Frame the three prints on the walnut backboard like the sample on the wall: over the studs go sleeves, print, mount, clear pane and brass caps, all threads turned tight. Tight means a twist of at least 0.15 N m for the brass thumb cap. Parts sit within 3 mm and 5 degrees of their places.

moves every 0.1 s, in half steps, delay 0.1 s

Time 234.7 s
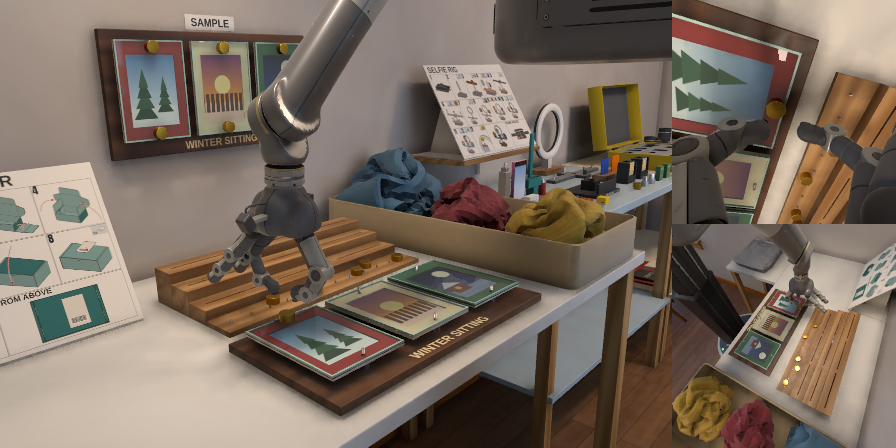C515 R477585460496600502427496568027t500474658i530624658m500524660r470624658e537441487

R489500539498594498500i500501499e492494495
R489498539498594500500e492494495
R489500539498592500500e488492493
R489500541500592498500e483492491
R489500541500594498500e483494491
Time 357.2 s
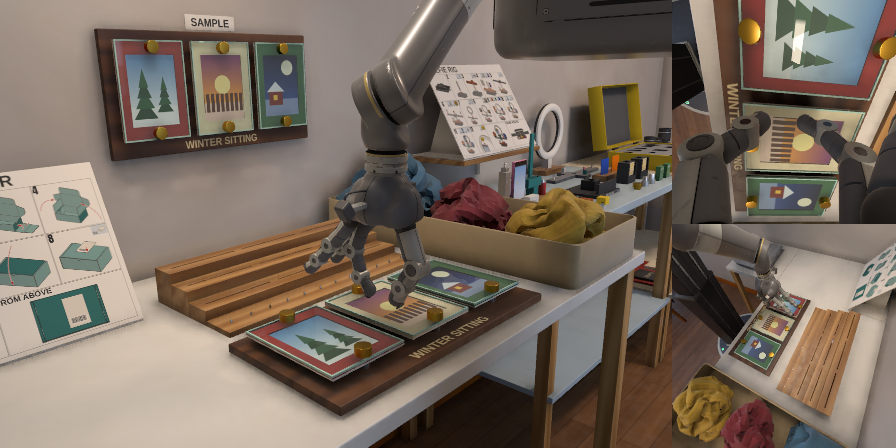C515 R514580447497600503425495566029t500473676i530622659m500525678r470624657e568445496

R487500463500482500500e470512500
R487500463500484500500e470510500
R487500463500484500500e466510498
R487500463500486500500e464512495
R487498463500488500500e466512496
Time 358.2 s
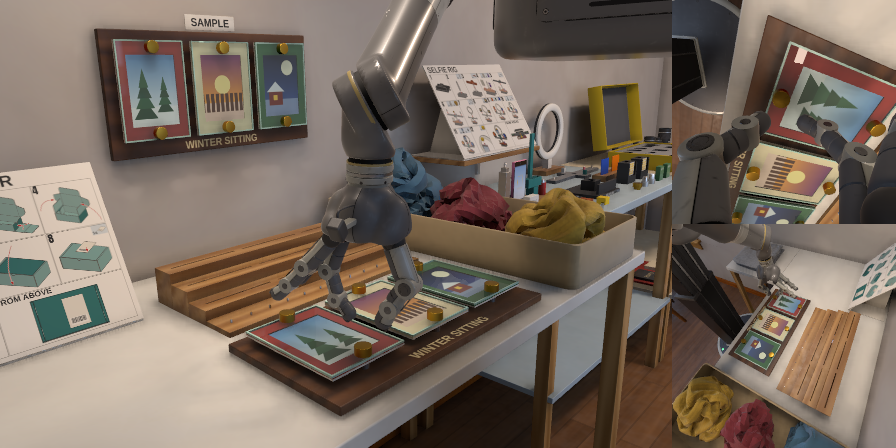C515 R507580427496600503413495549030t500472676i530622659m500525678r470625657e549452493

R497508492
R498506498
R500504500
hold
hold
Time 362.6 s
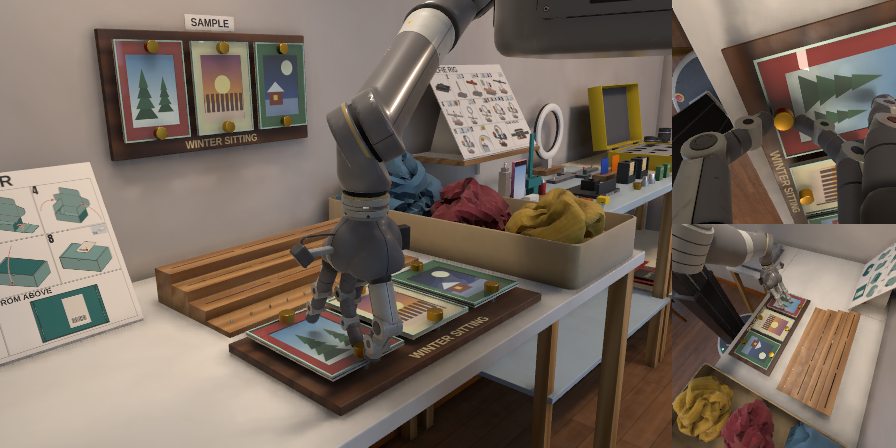C515 R507589425497600505455495589024t500475675i530603673m500522677r470600674e554468493

Ri500503498m500502500r500503498
Rt500499500i500505497r500506497
Rt500499501i500510493m500502501r500514491
Rt500499501i500514490r500516489
Rt500499501i500512490r500515489
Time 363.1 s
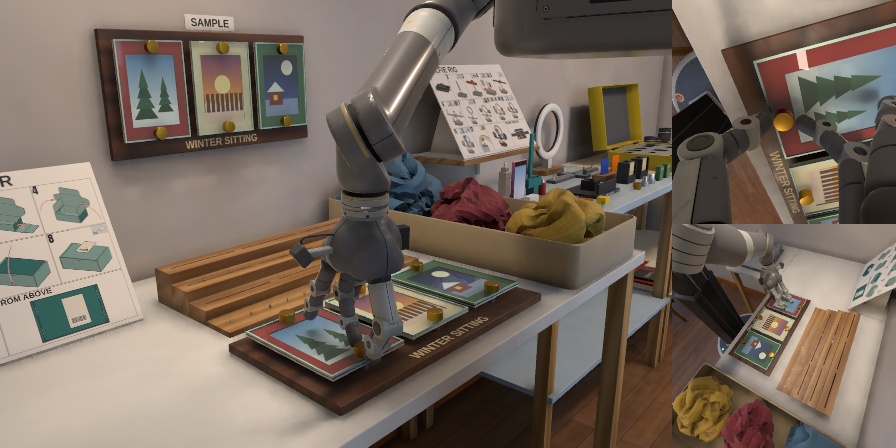C515 R507589425497600505455494589028t500473675i530613667m500524678r470612667e554468493

Ri500509493m500501500r500511491
Rt500499500i500507494r500507494
Ri500505495
Rr500503498
R500494500i500503497
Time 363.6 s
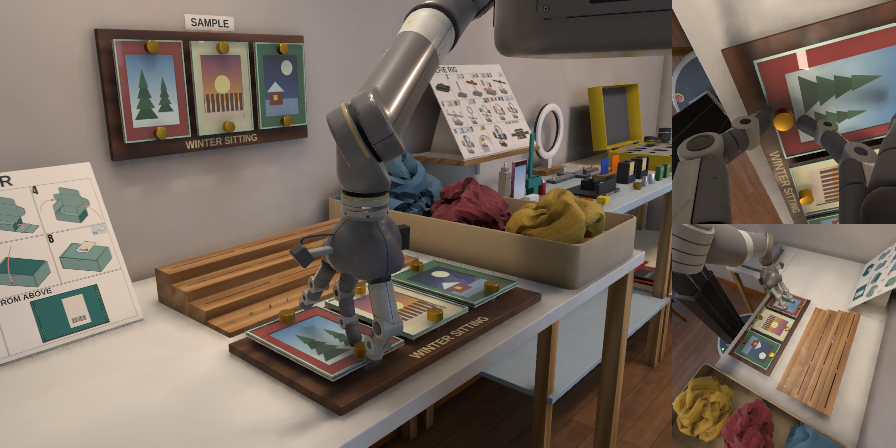C515 R507589425497600505455494589030t500472676i530620661m500525678r470624657e554468493

R500484500
R511478509500492500500i500505496
R528478526500480500500i500505496e539462513
R549484546498468500500e569454515
R566492563498456500500i500501499e585444512
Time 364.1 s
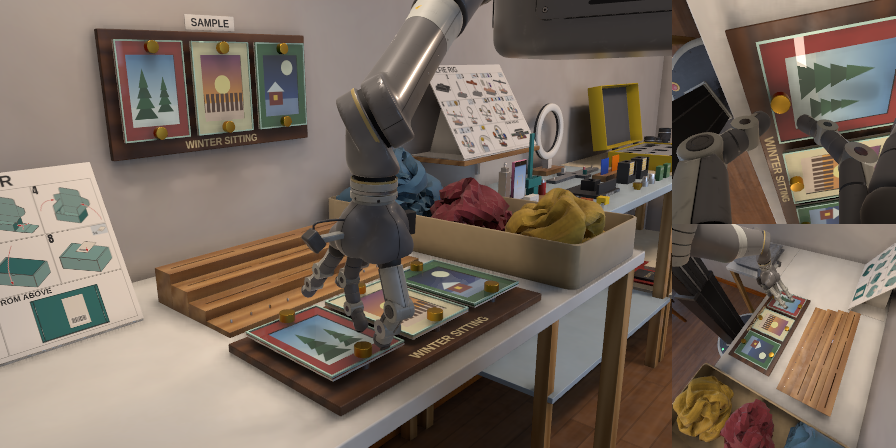C515 R513584431497600504443495582030t500472676i530624658m500525678r470625657e562460495

R575498572500448500500i500501499e590438507
R577500572500448500500e584432500
R571500567500450500500i500502498e573432495
R564506559500456500500e555446492
R547514544500468500500e532466494
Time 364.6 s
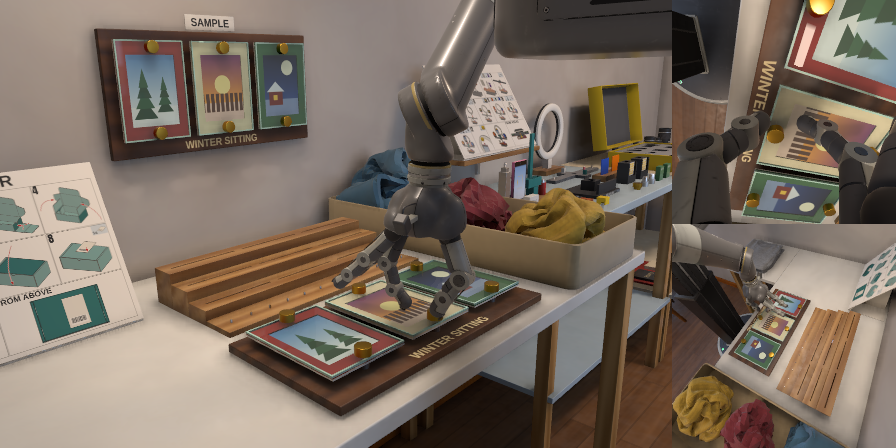C515 R532585450495600502411494546030t500472676i530623659m500525678r470625657e583443496

R524520524500484498500e510496499
R507522509i500503497
R500516500500500500500
R498508500
hold
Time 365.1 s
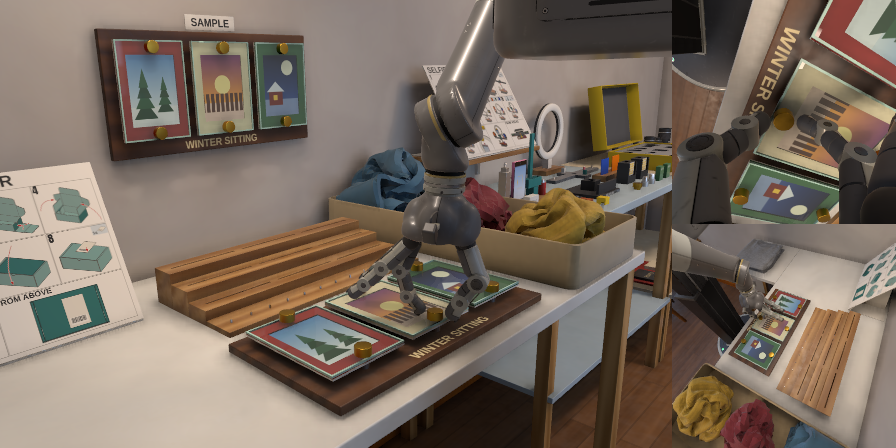C515 R536589453495600501408495539030t500472676i530622659m500525678r470625657e585444496

hold
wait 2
Rt500505500i500502498m500496500
hold
Rm500496500
Rt500505500m500496500
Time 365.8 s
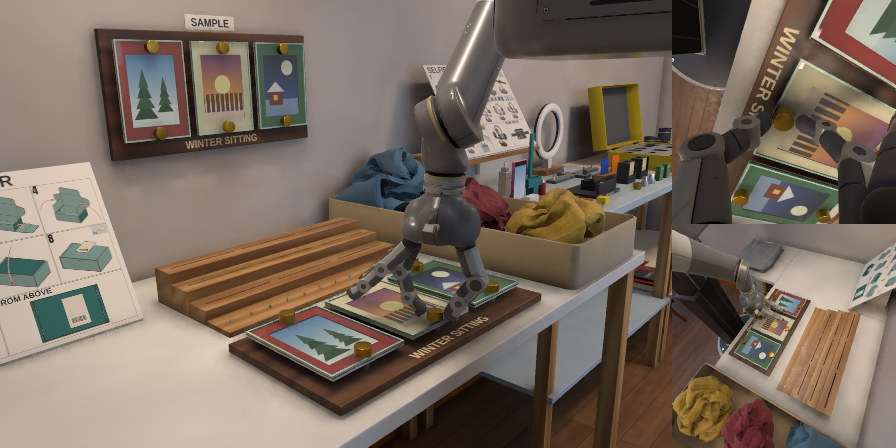C515 R535589453495600501408495539023t500476676i530621660m500522678r470625657e585444496

Rt500499500m500499500
Rt500509497i500501499m500486495r500498502
Rt500518492i500498502m500473488r500494505
Rt500525489i500494505m500465482r500491508
R500500500500504500500i500492506r500492507
R500500500500516500500i500492506m500466483r500492506
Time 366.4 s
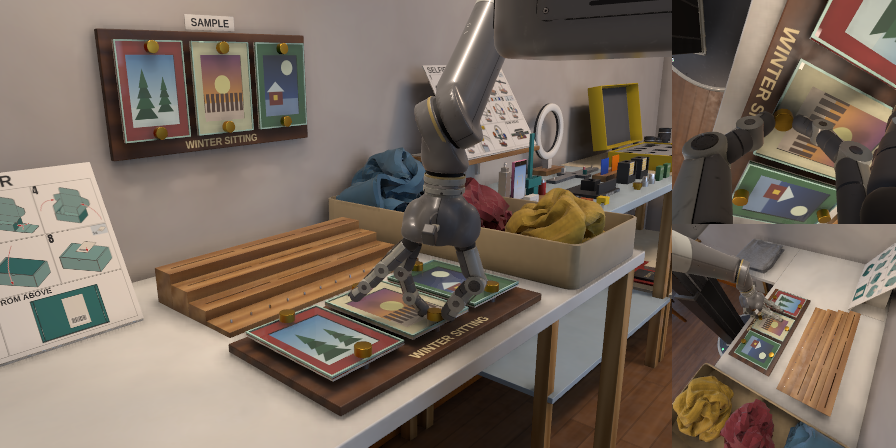C515 R536589453495600501409495542018t500478675i530614666m500519677r470617664e585444496

R500500500500530500500i500493505r500492506e522520498
R500500500500536500500i500493504r500494504
R500500498500532500500
R500500498500518500500i500495503r500499500
R498500498500506500500i500493504r500502499
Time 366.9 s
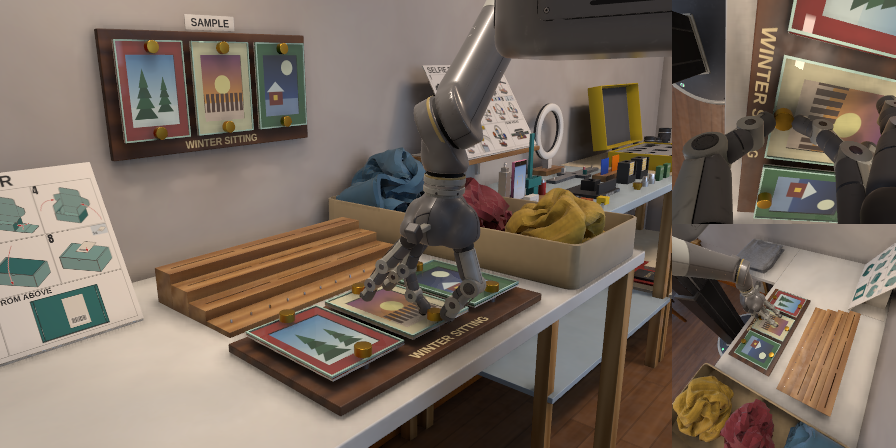C515 R536589453495600503422495562018t500478675i530606671m500519677r470604673e590448495

hold
R500500500
Rt500516494m500475490r500502499
Rt500505499i500502499m500492498r500499501
Rt500499500m500501500r500497502
Rt500498500m500502500
